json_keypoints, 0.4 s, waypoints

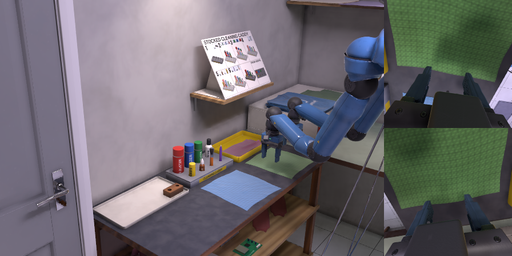R 519 -170 64, 1 0 -100, 100 0 1, 63. L 517 38 64, 1 0 -100, -100 -1 -1, 63. Base. Camera -414 1703 938, 61 -71 -36, -76 -66 0
{"right": {"points": [518.6, -169.8, 183.7, 477.9, -169.7, 63.4, 561.0, -169.8, 64.0]}, "left": {"points": [516.2, 38.5, 183.9, 475.3, 37.9, 63.6, 558.5, 38.6, 64.1]}, "base": [0.0, 0.0, 0.000]}

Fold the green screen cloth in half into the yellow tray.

{"right": {"points": [517.2, -169.8, 183.0, 477.4, -169.5, 62.9, 557.4, -169.6, 63.0]}, "left": {"points": [514.8, 38.5, 182.7, 474.6, 38.0, 62.7, 554.8, 38.6, 62.6]}, "base": [0.0, -0.1, 0.000]}
